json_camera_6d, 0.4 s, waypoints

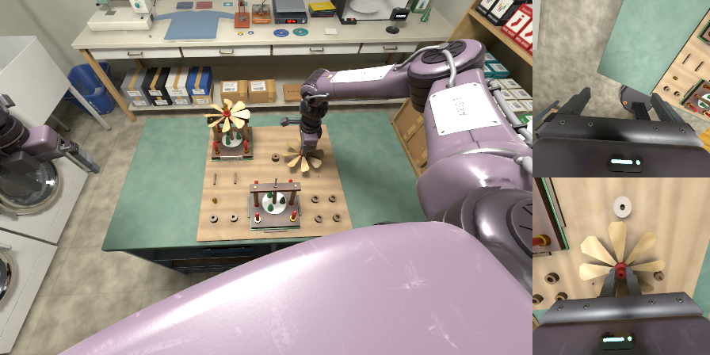R 146 -108 824, 0 52 86, -4 -86 52, 17. L -457 -3 481, 0 52 85, 92 -34 21, 110. Base. Head -23 59. Camera 733, 0 -52 -86
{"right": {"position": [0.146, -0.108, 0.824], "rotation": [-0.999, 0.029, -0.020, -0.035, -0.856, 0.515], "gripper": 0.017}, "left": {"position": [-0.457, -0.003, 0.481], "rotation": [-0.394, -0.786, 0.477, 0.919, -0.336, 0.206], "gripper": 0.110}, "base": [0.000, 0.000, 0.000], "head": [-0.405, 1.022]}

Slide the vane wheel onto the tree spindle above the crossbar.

{"right": {"position": [0.104, -0.115, 0.668], "rotation": [-0.999, 0.029, -0.020, -0.035, -0.855, 0.517], "gripper": 0.007}, "left": {"position": [-0.457, -0.003, 0.480], "rotation": [-0.394, -0.786, 0.476, 0.919, -0.337, 0.204], "gripper": 0.110}, "base": [0.000, 0.000, 0.000], "head": [-0.402, 1.022]}
